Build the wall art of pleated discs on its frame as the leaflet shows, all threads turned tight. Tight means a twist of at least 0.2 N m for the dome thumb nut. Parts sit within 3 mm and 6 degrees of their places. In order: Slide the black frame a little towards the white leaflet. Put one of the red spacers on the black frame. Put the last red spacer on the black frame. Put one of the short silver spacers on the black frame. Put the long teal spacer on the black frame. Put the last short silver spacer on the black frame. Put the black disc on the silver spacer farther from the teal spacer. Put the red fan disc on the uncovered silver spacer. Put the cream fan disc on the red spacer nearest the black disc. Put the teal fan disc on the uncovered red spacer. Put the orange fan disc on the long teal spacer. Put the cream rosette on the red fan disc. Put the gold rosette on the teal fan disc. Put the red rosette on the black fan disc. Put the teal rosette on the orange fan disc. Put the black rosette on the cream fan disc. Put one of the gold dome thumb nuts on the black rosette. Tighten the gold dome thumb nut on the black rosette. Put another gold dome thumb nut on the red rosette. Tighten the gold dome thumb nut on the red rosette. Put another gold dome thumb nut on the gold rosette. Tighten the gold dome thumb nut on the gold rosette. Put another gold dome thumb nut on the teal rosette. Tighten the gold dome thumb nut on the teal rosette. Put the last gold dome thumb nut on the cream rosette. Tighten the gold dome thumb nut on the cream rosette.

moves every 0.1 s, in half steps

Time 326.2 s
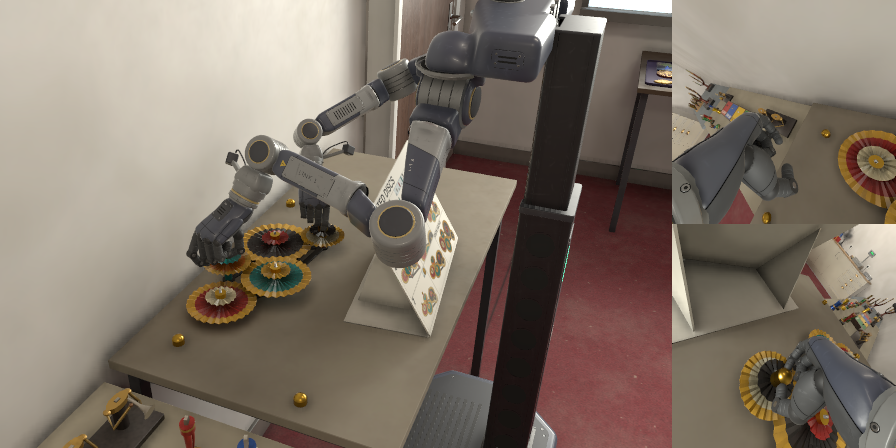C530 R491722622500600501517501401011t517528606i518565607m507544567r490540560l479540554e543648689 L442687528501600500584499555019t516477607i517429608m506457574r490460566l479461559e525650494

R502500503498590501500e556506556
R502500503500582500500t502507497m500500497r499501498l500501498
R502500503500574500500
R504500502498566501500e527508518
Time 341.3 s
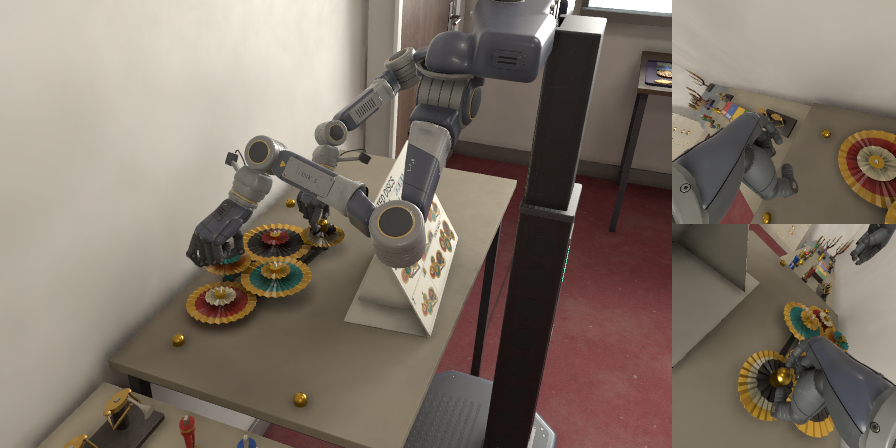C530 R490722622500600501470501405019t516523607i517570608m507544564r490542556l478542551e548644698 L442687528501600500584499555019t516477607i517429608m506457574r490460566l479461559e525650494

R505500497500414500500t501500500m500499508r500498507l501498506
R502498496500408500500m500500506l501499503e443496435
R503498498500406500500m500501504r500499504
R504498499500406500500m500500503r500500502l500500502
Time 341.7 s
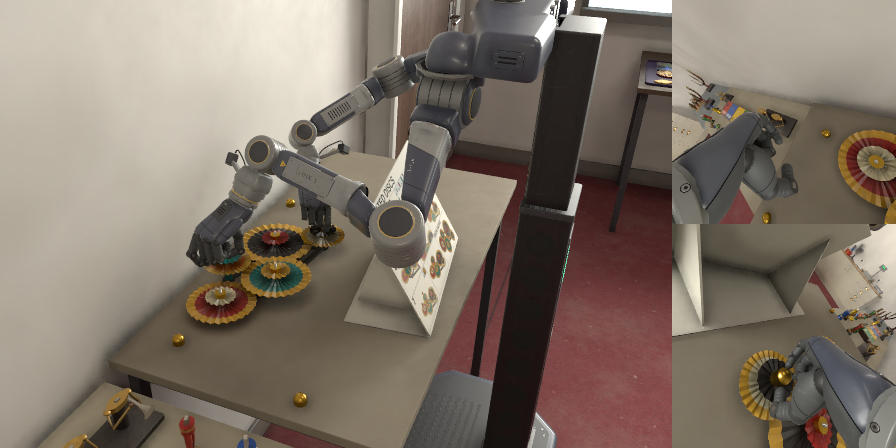C530 R491722621500600500536500407019t517523607i517570608m507543572r490540563l479540556e538645684 L442687528501600500584499555019t516477607i517429608m506457574r490460566l479461559e525650494

R506498498500410500500r500500502e446480407
R504496499500442500500r500500502
R504498502500478500500l500500502
R503500505
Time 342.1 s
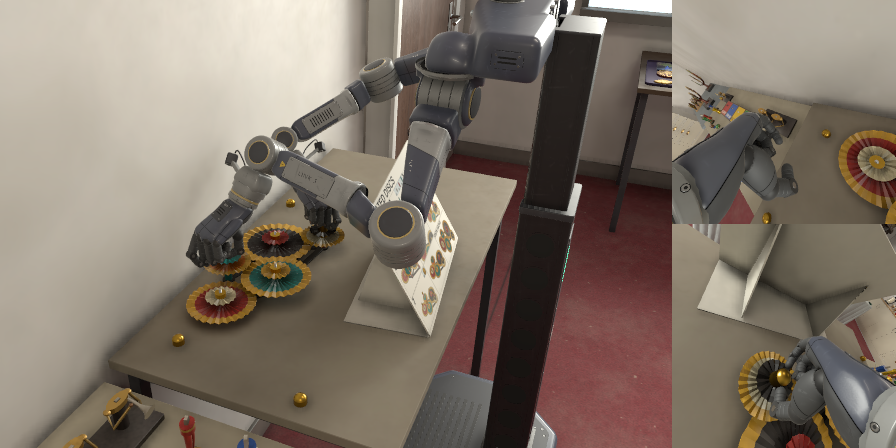C530 R491722621500600500573500431019t517523607i517570608m507543574r490540566l478540558e530642671 L442687527501600500584499555019t516477607i517429608m506457574r490460566l479461559e525650494

hold
Rl501499501
hold
R503500501501502502500t500505500i500495500
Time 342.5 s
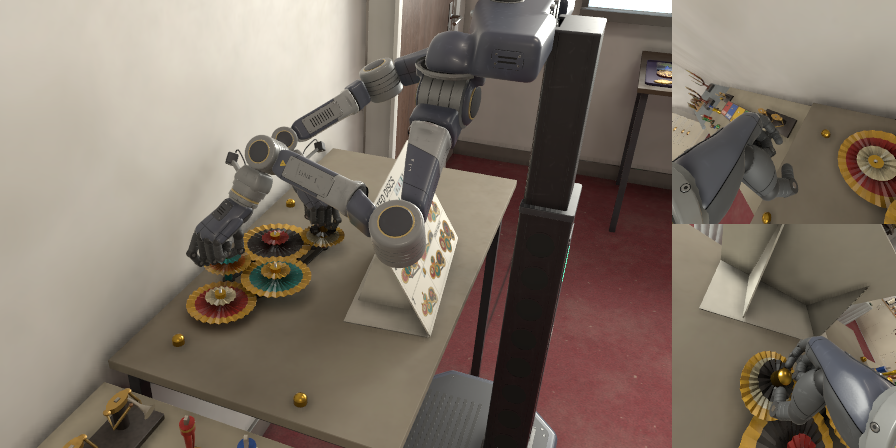C530 R491722621500600500573500431019t517523607i517570608m507543574r490540566l479539560e530642671 L442687528501600500584499555019t516477607i517429608m506457574r490460566l479461559e525650494

R503500501501504502500
R503498501500506500500i500495500
R503498501500506500500t500499500i500495500
R504500502500506500500t500500499i500497499
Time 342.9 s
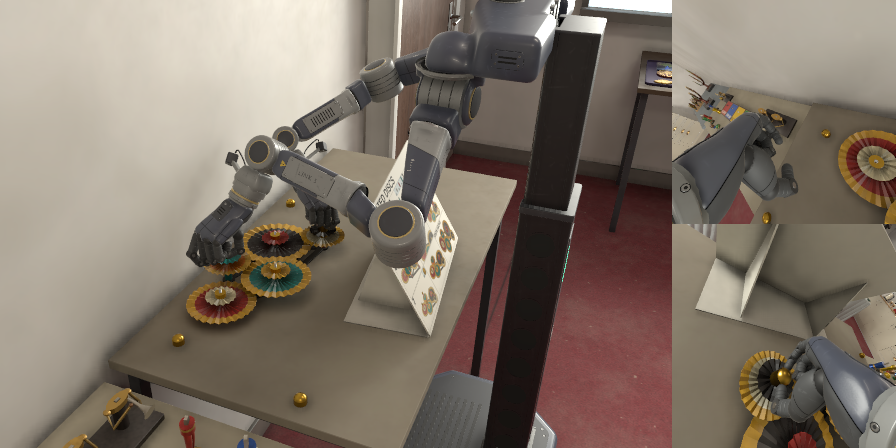C530 R491722621500600500570500429013t517527607i517565608m507543574r490540566l479539560e531642672 L442687528501600500584499555019t516477607i517429608m506457574r490460566l479461559e525650494

R504500502500506500500t501508496i502491495m500500498r500501498l500501498
R501498502498522501500t502516493i503486492m500500497r500500497l501500497
R502498503498558501500t502517493i503484491m500500497r500500497l501500497e532510560
R501498504500586500500t502518492i503482491m500500497r500500497l501500497
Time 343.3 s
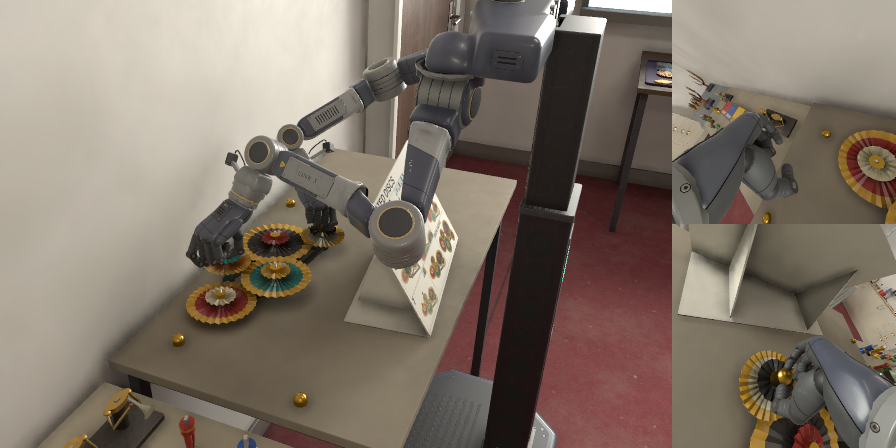C530 R491722621500600500559500420011t517528606i518564607m507543572r490540564l479539558e535644679 L442687527501600500584499555019t516477607i517429608m506457574r490460566l479461559e525650494

R501498504500594500500t503518492m500500497r500500497e557514580
R502500503498594501500m500500497r500500497l500500498
R503500505500592500500m500500497r500500497l500500498e553498563
R505500504500584500500
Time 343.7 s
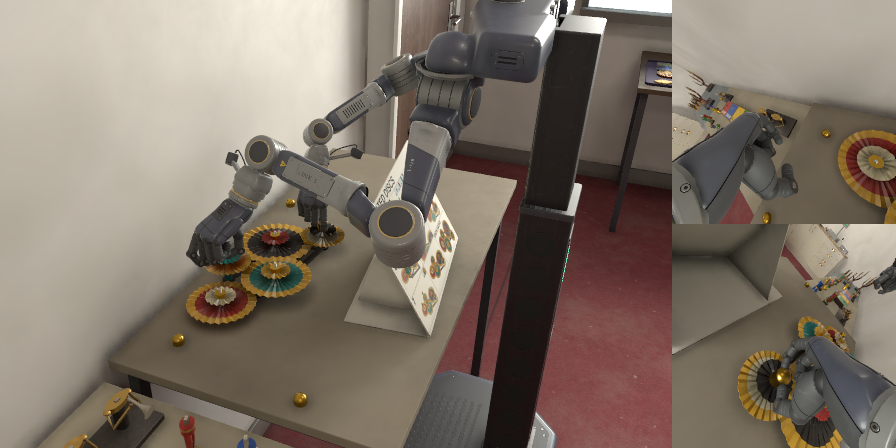C530 R490722622500600500484500401010t515529607i523564608m507543568r490540560l479539554e547645695 L442687528501600500584499555019t516477607i517429608m506457574r490460566l479461559e525650494

R507500503500572500500t505518491m500500497r500501497l500501498e514470532
R506500501500560500500e509480521
R507500500500552500500e517506511
R507500500500550500500t507518491i498482489m500501498r499501499l500501499
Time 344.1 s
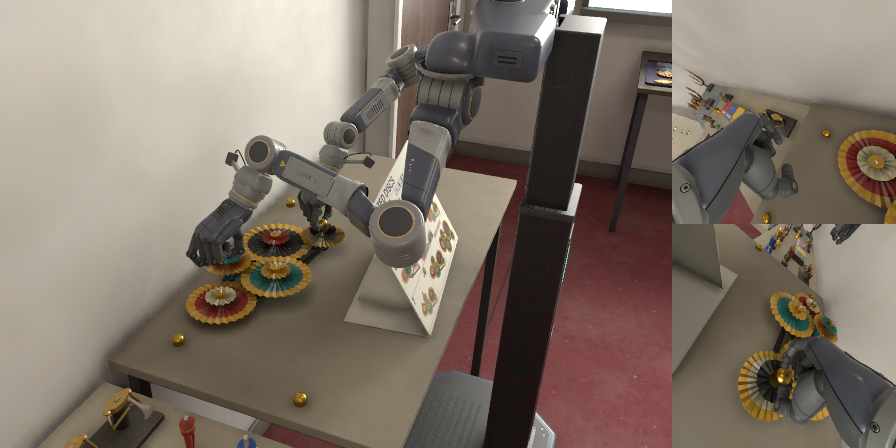C530 R491722622500600500441500420010t514529607i524564608m507543565r490541557l479540552e551643701 L442687528501600500584499555019t516477607i517429608m506457574r490460566l479461559e525650494

R506502498500554500500
R503500501500554500500
R501500502500534500500m500501499r500502499l500501499
hold
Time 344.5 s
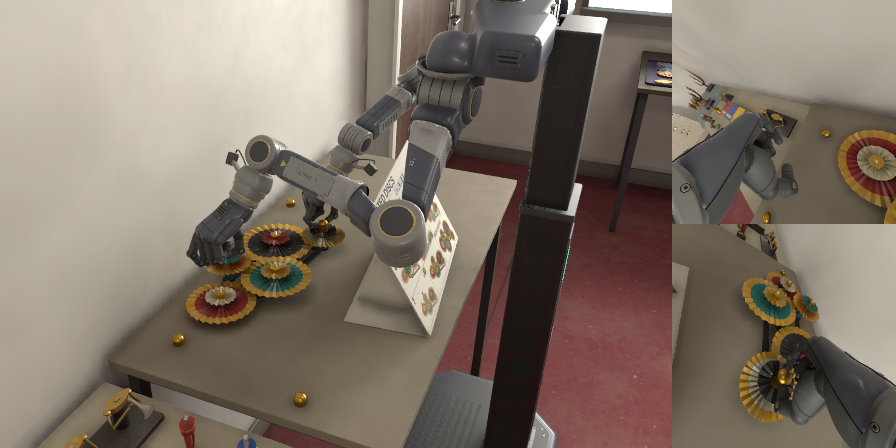C530 R491722622500600499417500444011t514529607i517564608m507545563r490542556l478541551e558653699 L442687528501600500584500555019t516477607i517429608m506457574r490460566l479461559e525650494

hold
hold
R501500502501502502500
hold
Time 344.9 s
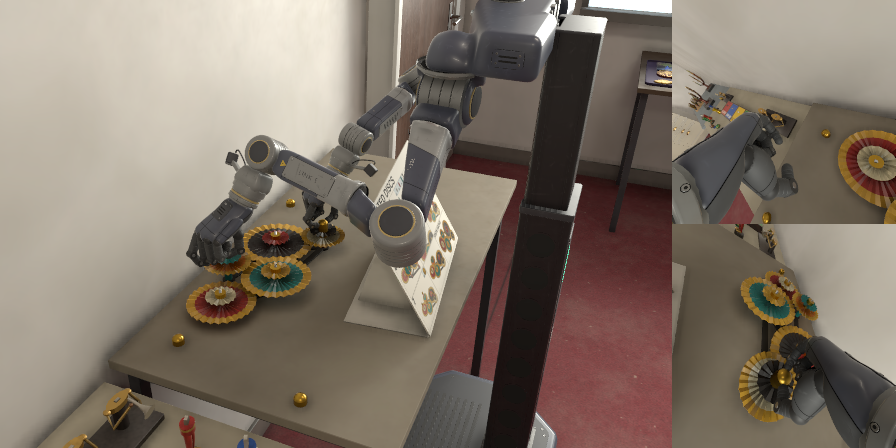C530 R491722622500600500417499444011t514529607i518564608m507545563r490543556l478542551e558653699 L442687528501600500584499555019t516477607i517429608m506457574r490460566l479461559e525650494

hold
R500500500500500500500t507513494i502487493
R500500500500498500500t502504499i500496499
R500500500500496500500t500499500i500501500
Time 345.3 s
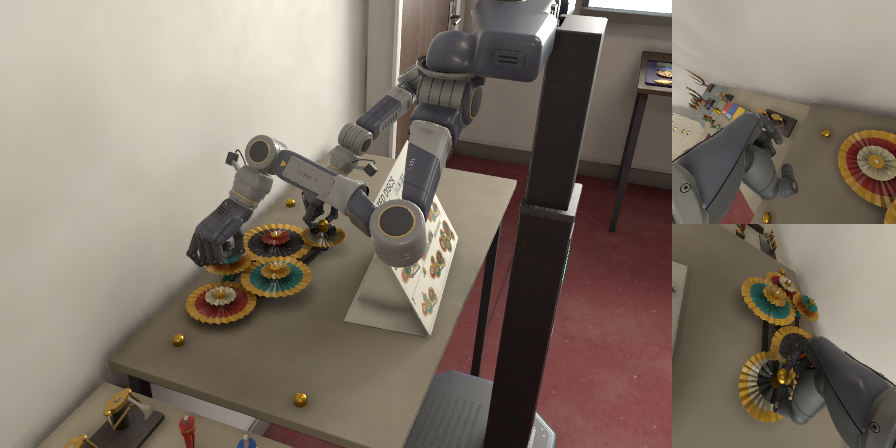C530 R491722622500600500418499443011t514528607i518564608m507545563r490543556l478542551e558653699 L442687528501600500584500555019t516477607i517429608m506457574r490460566l479461559e525650494

R502500499500492500500t499498500i500502500
R503500498500474500500t499496500i500504500
R503500498502454499500t499495501i499505500m500500501
R501500502500450500500t502495501i499505500m500499505r500500503l500499501
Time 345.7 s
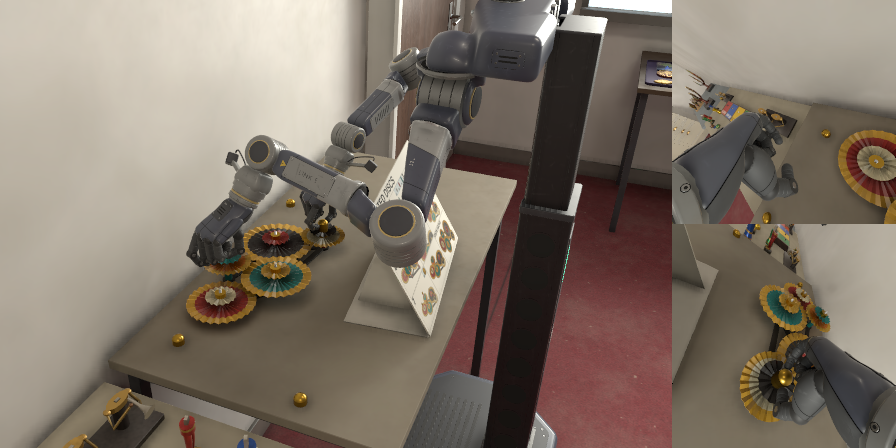C530 R491722622500600500435500424019t513523608i517569608m507545563r490543556l478542551e552644701 L442687528501600500584500555019t516477607i517429608m506457574r490460566l479461559e525650494

R499498503500456500500t502499499m500499506r500499504l501498505
R500498500500456500500t503500498i500501499m500500506r500498507l500498504
R503498498500452500500t502501499m500500506r500499504l501498506
R505498497498444501500m500499505r500500503
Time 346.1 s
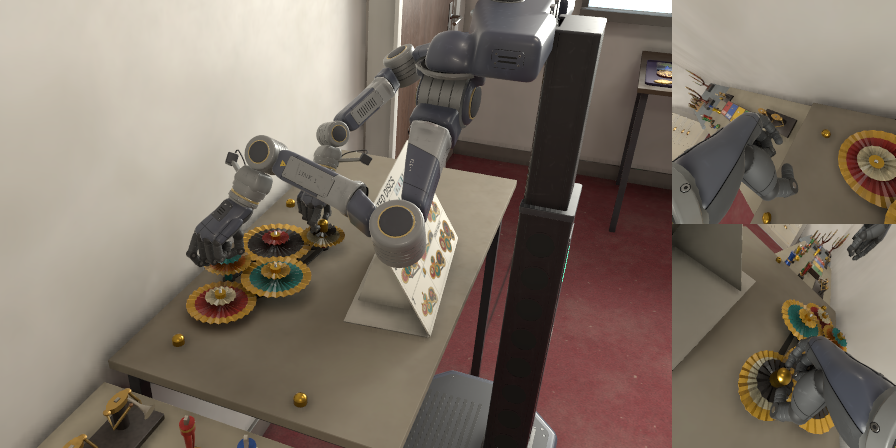C530 R491722622500600501465501406020t516523606i517571607m507544571r490541562l478539557e548641699 L442687528501600500584500555019t516477607i517429608m506457574r490460566l479461559e525650494

R504498499498436501500r500500502l501500504
R503498498498454501500m500500502r500500502l500500502
R502498499500482500500
Rr500499501
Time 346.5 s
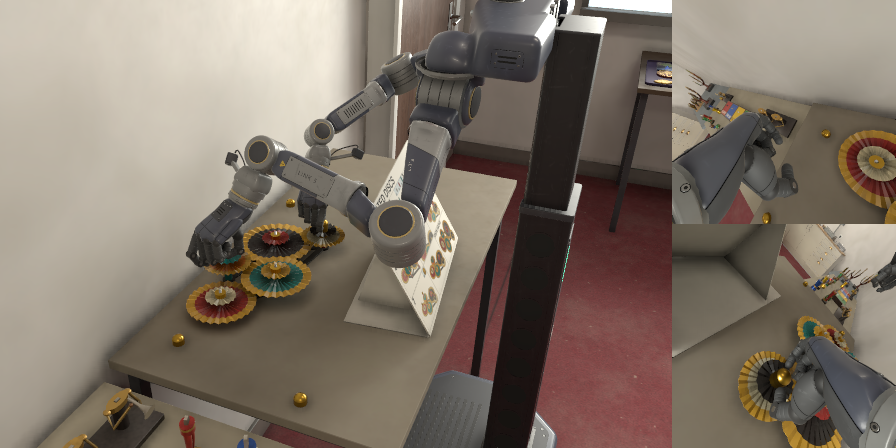C530 R491722621500600500491500400020t517523607i517571607m507544574r490542565l478539559e546645694 L442687527501600500584499555019t516477607i517429608m506457574r490460566l479461559e525650494

Rr500499501
R504500502
hold
Rt500505500i500495500r500500501
R503498501
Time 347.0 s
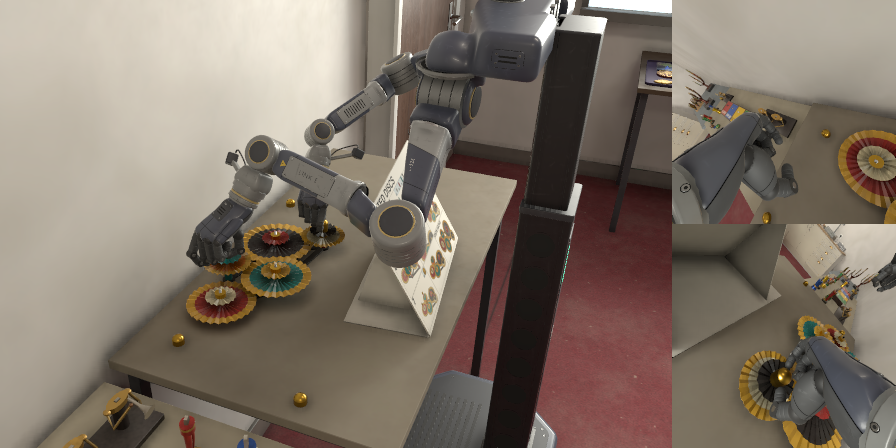C530 R491722622500600500490500400018t517524607i517570607m507544574r490541566l478539560e546645694 L442687528501600500584499555019t516477607i517429608m506457574r490460566l479461559e525650494

R504498499500502500500
R506498501500504500500t501501500i501495500e498494504
Rt500497499
R503500501498504501500t500500499i500498499
